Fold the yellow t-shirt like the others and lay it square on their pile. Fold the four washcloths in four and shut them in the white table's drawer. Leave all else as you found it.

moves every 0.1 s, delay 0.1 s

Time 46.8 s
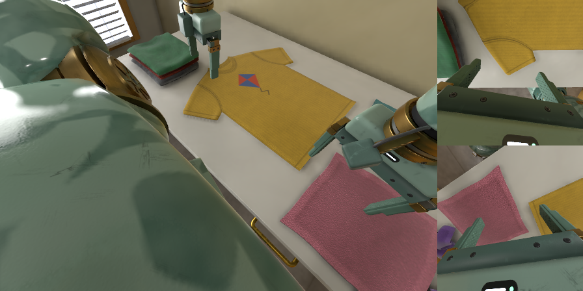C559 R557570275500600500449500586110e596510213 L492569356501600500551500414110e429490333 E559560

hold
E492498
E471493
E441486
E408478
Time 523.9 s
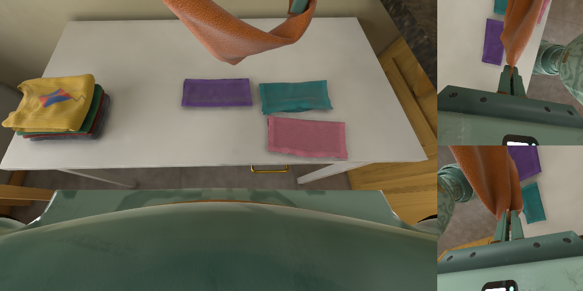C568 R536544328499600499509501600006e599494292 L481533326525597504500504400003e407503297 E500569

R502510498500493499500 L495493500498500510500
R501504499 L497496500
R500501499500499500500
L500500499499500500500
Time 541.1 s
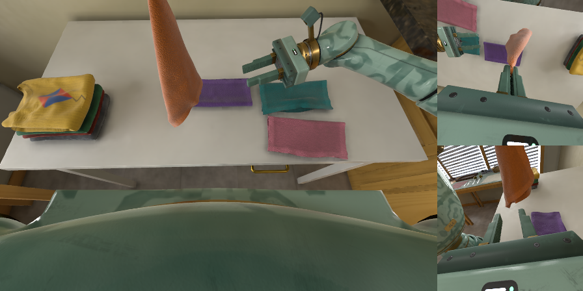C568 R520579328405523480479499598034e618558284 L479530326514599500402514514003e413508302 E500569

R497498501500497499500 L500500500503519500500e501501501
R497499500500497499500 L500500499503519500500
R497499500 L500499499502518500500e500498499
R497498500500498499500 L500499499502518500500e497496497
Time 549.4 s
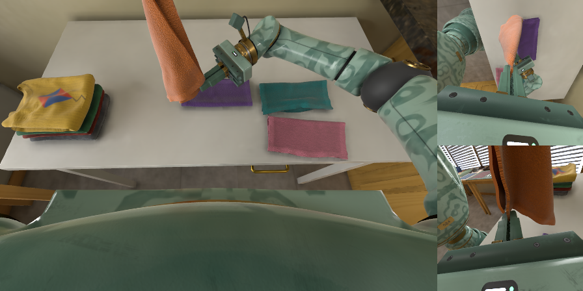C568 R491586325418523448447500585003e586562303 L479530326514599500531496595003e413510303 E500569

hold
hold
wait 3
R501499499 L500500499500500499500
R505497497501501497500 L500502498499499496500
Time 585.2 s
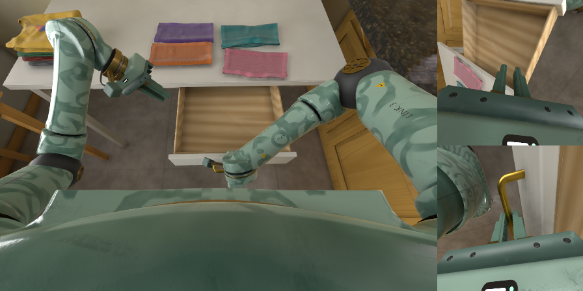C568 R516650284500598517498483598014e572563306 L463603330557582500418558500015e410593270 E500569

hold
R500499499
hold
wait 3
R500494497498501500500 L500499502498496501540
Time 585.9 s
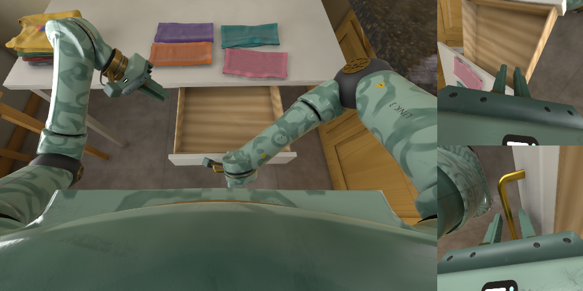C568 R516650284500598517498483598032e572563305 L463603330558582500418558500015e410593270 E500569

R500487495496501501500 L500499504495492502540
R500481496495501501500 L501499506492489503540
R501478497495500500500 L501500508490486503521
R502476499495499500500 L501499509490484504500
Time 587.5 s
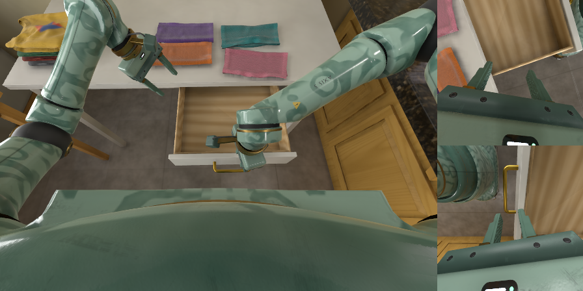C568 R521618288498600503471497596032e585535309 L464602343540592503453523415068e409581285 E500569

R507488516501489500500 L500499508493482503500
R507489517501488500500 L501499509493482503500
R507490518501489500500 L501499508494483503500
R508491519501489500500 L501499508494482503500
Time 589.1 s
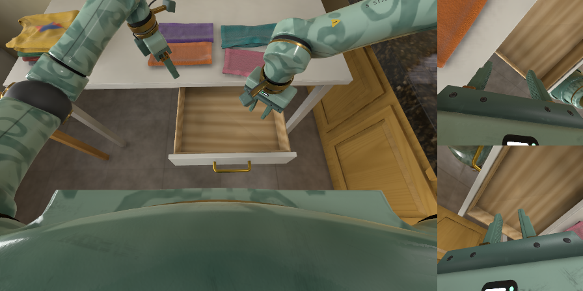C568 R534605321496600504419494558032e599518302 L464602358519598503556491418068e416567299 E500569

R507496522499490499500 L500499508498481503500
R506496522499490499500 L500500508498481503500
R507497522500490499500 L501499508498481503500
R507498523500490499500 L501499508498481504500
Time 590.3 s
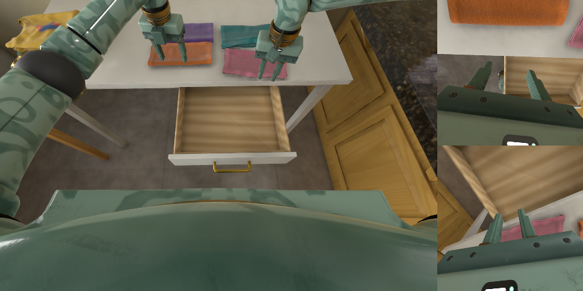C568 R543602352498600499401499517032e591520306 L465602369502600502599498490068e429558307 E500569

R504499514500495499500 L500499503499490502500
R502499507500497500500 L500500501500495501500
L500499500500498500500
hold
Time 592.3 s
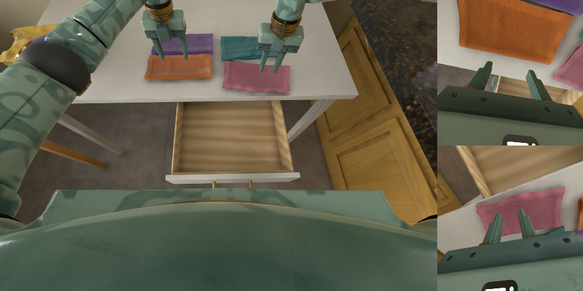C568 R544602357499600499401499511032e589521307 L465602371500600500600500503068e431556307 E500569

B519500500
B517500500
B515500501
B514500501
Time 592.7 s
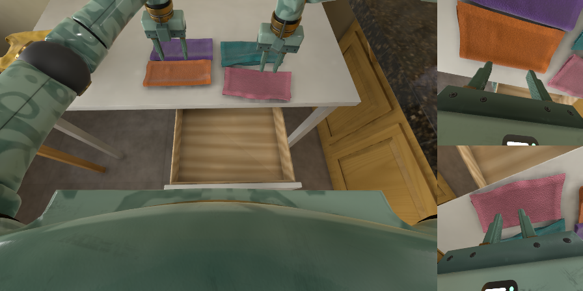C568 R544602357499600499401499511032e589521307 L465602371500600500600500503068e431556307 E500569

B511500500
B509499500
B506500500
hold
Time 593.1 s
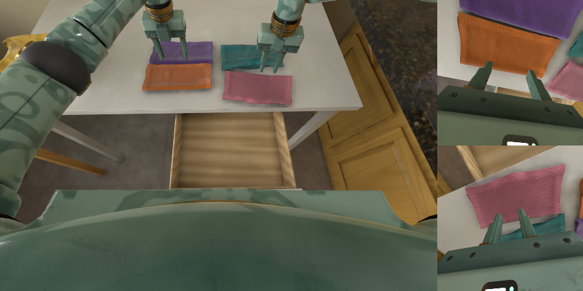C568 R544602357499600499401499511032e588521307 L465602371500600500600500503068e431556307 E500569

hold
hold
hold
hold
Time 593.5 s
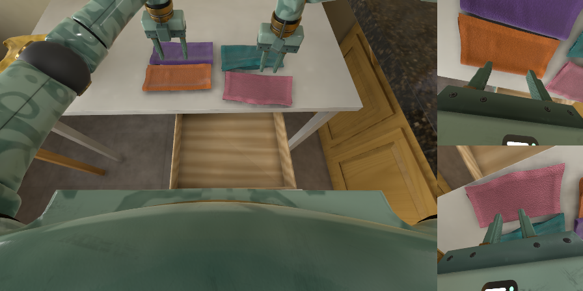C568 R544602357499600499401499511032e589521307 L465601371500600500600500503068e431556308 E500569

hold
hold
L498505500
L497512500
L496519500
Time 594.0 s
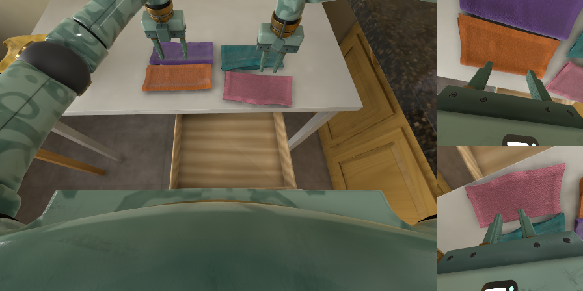C568 R544602357499600499401499511032e589521307 L464603371500600500600500503068e431557307 E500569

L495523500
L496525500500499500500
L498526500
L500526499
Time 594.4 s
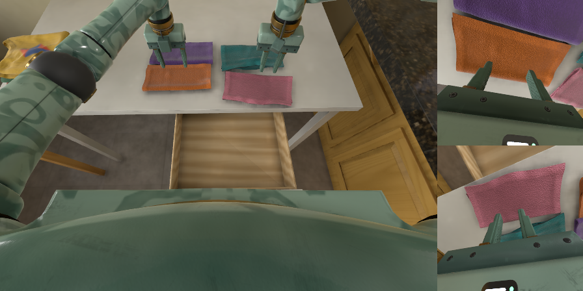C568 R544602357499600499401499511032e589521307 L462613372500600500600500504068e432562306 E500569

L500525499
L500520499
L500513499
L500506499
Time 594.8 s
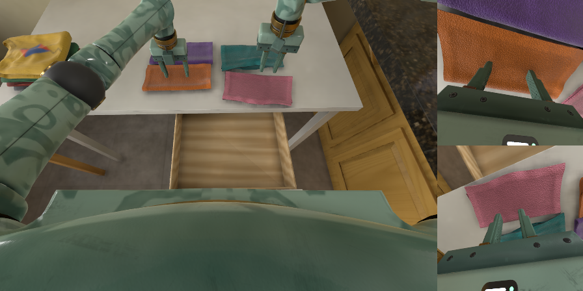C568 R544602357499600499401499511032e589521307 L462623372500600500600500503068e435565305 E500569

hold
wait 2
L500501499
L500502499
hold
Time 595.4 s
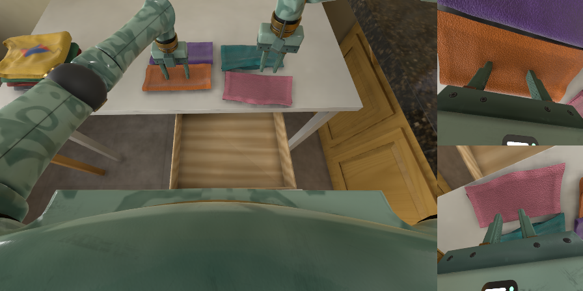C568 R544602357499600499401499511032e589521307 L462624372500600500600500504068e435565305 E500569

L500501499
L500502499
hold
hold
L500502499
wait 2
L500502499499500500490
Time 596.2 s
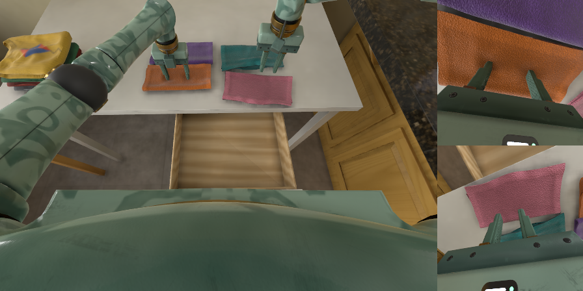C568 R544602357499600499401499511032e589521307 L462625372500600501600500504068e435565305 E500569

L500502499499500500490
L500502499500500500490
L500502500500500500490
L500502499500500500490
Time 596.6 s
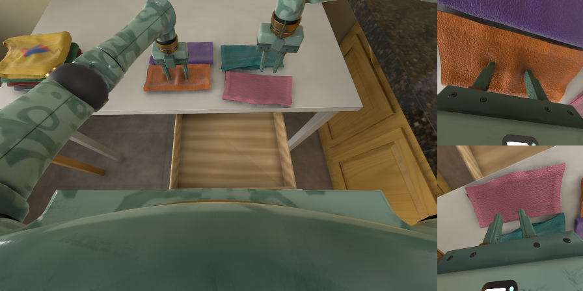C568 R544602357499600499401499511032e589521307 L462625372500600500600500504049e435565305 E500569

L500502499500500500490
L499502500500500500490
L499502500500500500490
L499502499500500500490
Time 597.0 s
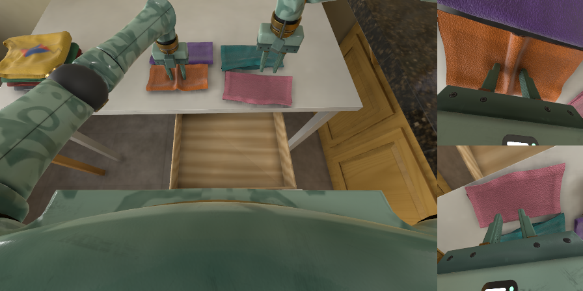C568 R544602357499600499401499511032e589521307 L462625372500600500600500503030e435565305 E500569

L500503499500500500490
L500503499500500500490
L500502499500500500490
L499503500500500500490
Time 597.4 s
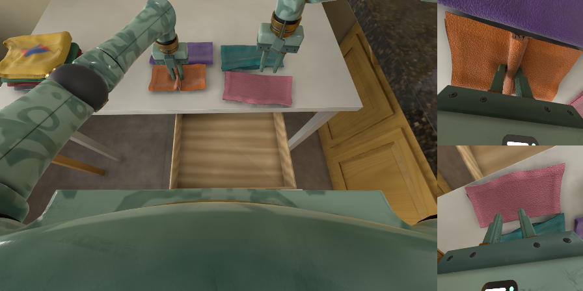C568 R544602357499600499401499511032e589521307 L462625372500600500600500503014e435565305 E500569

L499503500499500500493
L499502499499500500493
L500502499500500500495
L499503499500500500495
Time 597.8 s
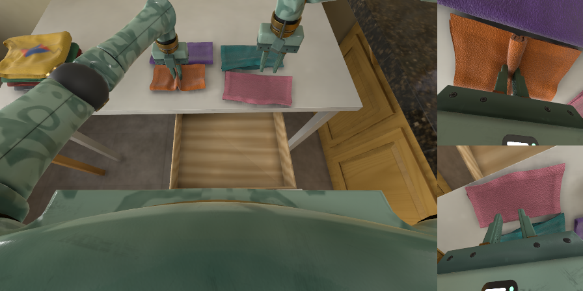C568 R544602357499600499401499511032e589521307 L462625372500600500600500503010e435565305 E500569

L499503499500500500495
hold
hold
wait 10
L499495500
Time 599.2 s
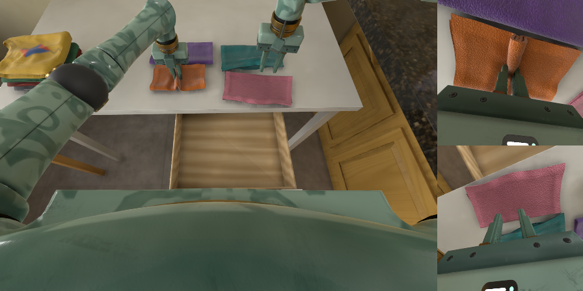C568 R544602357499600499401499511032e589521307 L462625372500600500600500503010e435565305 E500569

L499486500
L500477500
L500470499
L500467499
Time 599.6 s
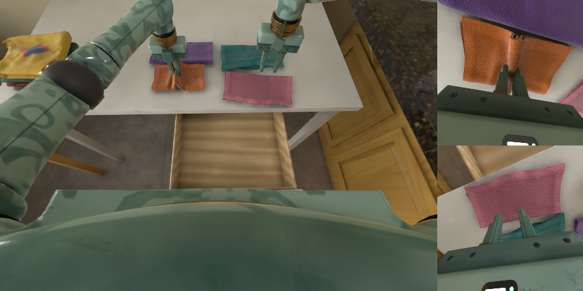C568 R544602357499600499401499511032e589521307 L462616371500600500600500503009e433563305 E500569

L499467498
L499467497
L499467496
L499468493500500500500
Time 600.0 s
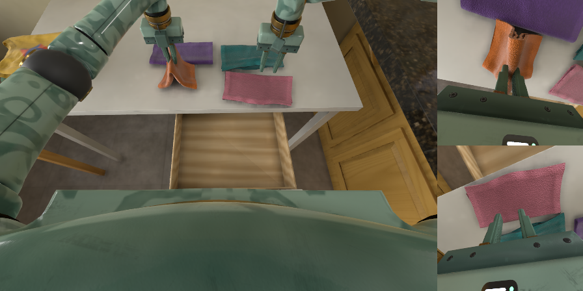C568 R544602357499600499401499511032e589521307 L462602370500600500600500503009e429558307 E500569

L498470490
L495476483500500500500
L494483475
L493489471500501500500
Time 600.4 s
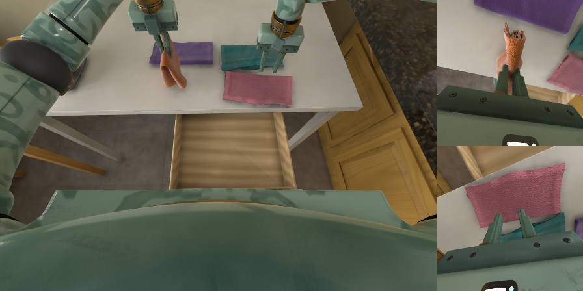C568 R544602357499600499401499511032e589521307 L461592363500600501600500503009e420555305 E500569

L492492469
L492495469
L492496469
L492498469499501500500
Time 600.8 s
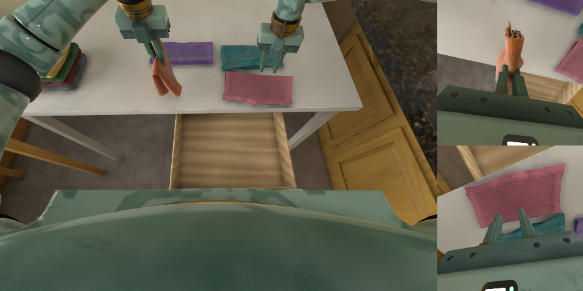C568 R544602357499600499401499511032e589521307 L457590350500600501600500502009e408554301 E500569

L492500468
L492502468
L491504469e479504484
L491506469
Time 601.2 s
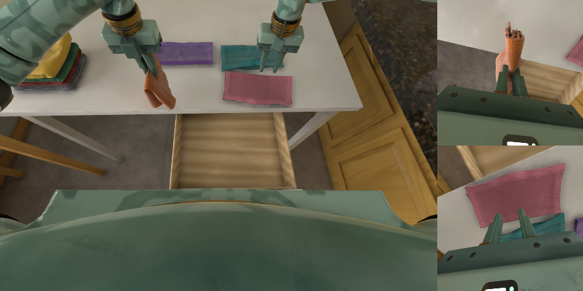C568 R544602357499600499401499511032e589521307 L454590337500600500600500501009e398554295 E500569

L491508470
L491510471
L491513472
L492518475500500500500
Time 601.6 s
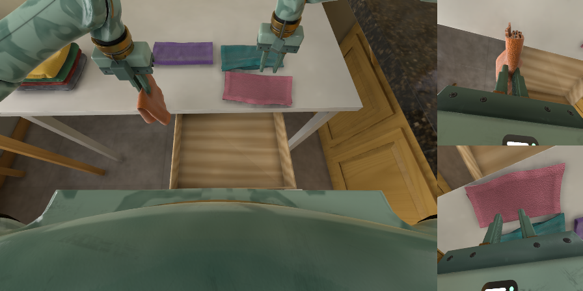C568 R544603357499600499401499511032e589521307 L450595324500600500600500501009e391556287 E500569

L493521480
L495519486
L496513491e496512490
L498507495e498508494
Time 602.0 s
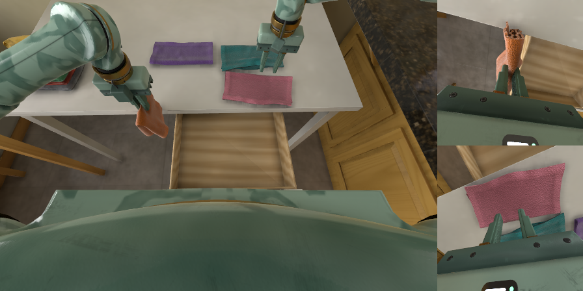C568 R544602357499600499401499511032e589521307 L448603318500600500600500501009e387561281 E500569

hold
hold
hold
hold
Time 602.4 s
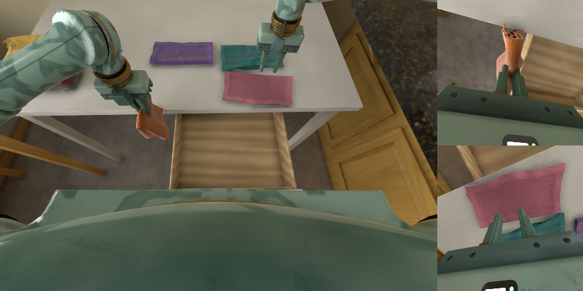C568 R544602357499600499401499511032e589521307 L448603317500600500600500501009e387561281 E500569

hold
hold
hold
hold
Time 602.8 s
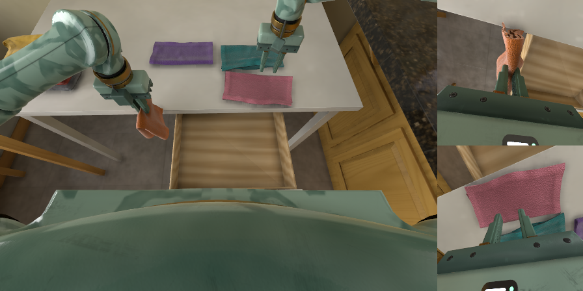C568 R544602357499600499401499511032e589521307 L448603317500600500600500501009e387561281 E500569

hold
hold
hold
hold
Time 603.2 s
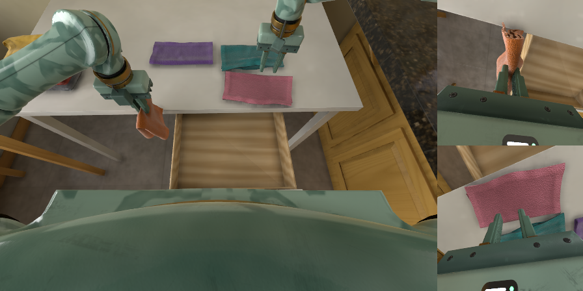C568 R544602357499600499401499511032e589521307 L448603317500600500600500501009e387561281 E500569

hold
L500504498
L500510497
L501516495
L502520494
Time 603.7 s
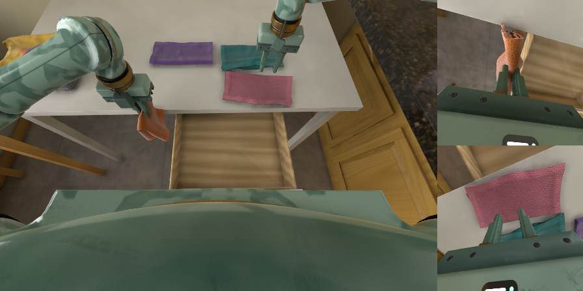C568 R544602357499600499401499511032e589521307 L448607316500600500600500501009e387564279 E500569

L503521494
L504521495
L510517497500499501500
L516512499501499503500
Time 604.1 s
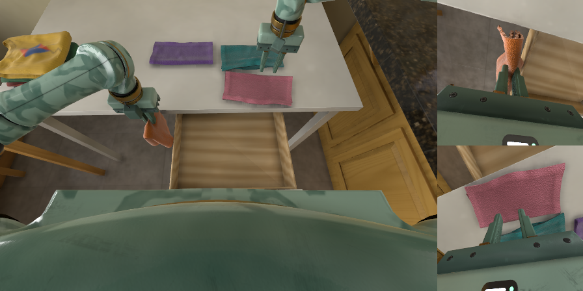C568 R544602357499600499401499511032e589521307 L450616315499600500600501502009e390569278 E500569

L520508500501500504500
L521505500500501504500e521509515
L521505500500500505500
L520506499500500507500
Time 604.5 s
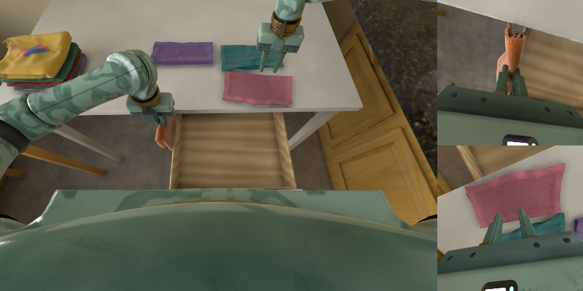C568 R544602357499600499401499511032e589521307 L459619315493600500600507502009e398572284 E500569

L520506500501500508500
L520506500501500508500
L520508499500500509500
L519509499500500509500
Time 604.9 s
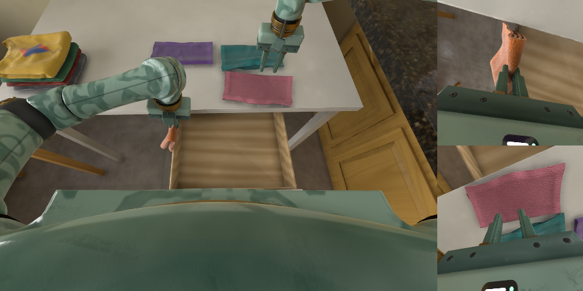C568 R544602357499600499401499511032e589521307 L467623315480598500598520502009e410572293 E500569

L519509500500500508500
L518510499500500508500e530502511
L517511499500500508500e530503508
L517512499500501508500
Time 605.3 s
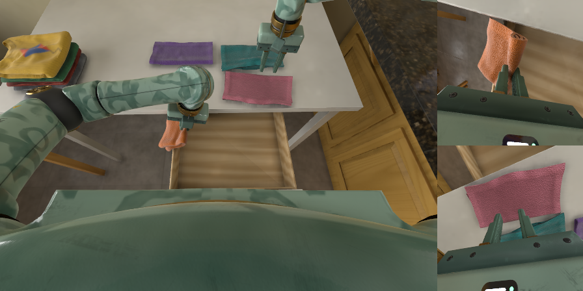C568 R544602357499600499401499511032e589521307 L474628315468595500595532502009e423573298 E500569

L516513499500501509500e531498509
L515514499500500509500e532495510
L514514499500500509500
L514515499500500509500
